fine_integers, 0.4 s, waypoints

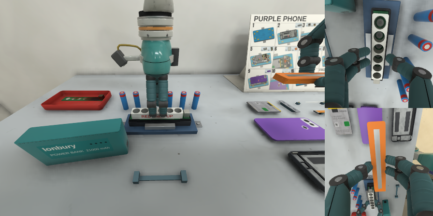R 367 -263 171, -1 1 -100, -100 -2 1, 18, tips 0 -18 145, 12 17 145, -12 17 145. L 414 10 69, -4 0 -100, 100 2 -4, 28, tips 0 21 145, 12 -23 146, -12 -24 146. Base. Head 0 38. Camera 191 0 237, 79 0 -62, 0 -100 0
36707,-26297,17078,-22380,22039,172,1846,0,-1831,14546,1151,1725,14549,-1152,1723,14546,41417,1003,6873,-21843,-22262,427,2776,0,2133,14453,1151,-2346,14594,-1152,-2359,14585,0,0,0,-17,6645

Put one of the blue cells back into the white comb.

36691,-26299,17057,-22382,22041,176,384,0,1168,12947,1152,-704,13399,-1152,-577,13446,44000,-3056,10961,-23261,-20811,399,2361,0,1852,14438,1151,-1931,14584,-1151,-1944,14575,-21,-4,1,-19,6641
